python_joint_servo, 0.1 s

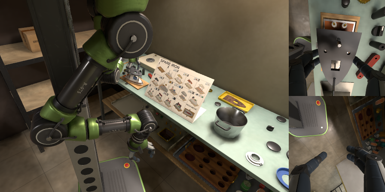R joints -3 -48 130 0 -104 1, 161 -216 42, 31 1 -95, 95 4 31, 49, tips 0 -34 146, 12 32 147, -12 32 147. L joints 60 -5 111 22 -73 146, 319 547 96, 0 -2 -100, 90 43 -1, 78, tips 0 47 145, 12 -50 147, -12 -47 147. Torso joints 717. Base. Camera -28 -694 775, 28 76 -59, 95 -31 4
right.servo_j([-0.050, -0.841, 2.272, 0.003, -1.817, 0.011])
right.gripper.move(0.049)
right.move_thumb(0.000, -0.034, 0.146)
right.move_index(0.012, 0.032, 0.147)
right.move_middle(-0.012, 0.032, 0.147)
left.servo_j([1.041, -0.082, 1.935, 0.392, -1.282, 2.551])
left.gripper.move(0.078)
left.move_thumb(0.000, 0.047, 0.145)
left.move_index(0.012, -0.050, 0.147)
left.move_middle(-0.012, -0.047, 0.147)
torso.move(0.717)
base.move(0.000, 0.000, 0.000)

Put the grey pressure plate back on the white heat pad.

right.servo_j([-0.048, -0.841, 2.271, 0.002, -1.815, 0.009])
right.gripper.move(0.050)
right.move_index(0.012, 0.033, 0.147)
right.move_middle(-0.012, 0.033, 0.147)
left.servo_j([1.040, -0.094, 1.871, 0.401, -1.210, 2.520])
left.gripper.move(0.063)
left.move_thumb(0.000, 0.016, 0.139)
left.move_index(0.012, -0.022, 0.144)
left.move_middle(-0.012, -0.020, 0.143)
